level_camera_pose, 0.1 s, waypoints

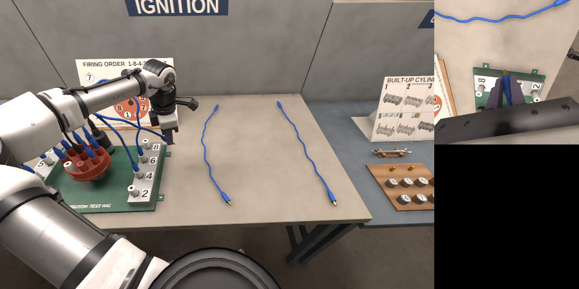R -160 462 456, -7 100 -1, 38 2 -92, 15. Base. Head -2 47. Camera 634, 0 73 68, 100 0 0
R460615364493600499538502408015 B500500500 E500500

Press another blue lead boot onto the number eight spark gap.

R455600374465594500514505401000 E496499
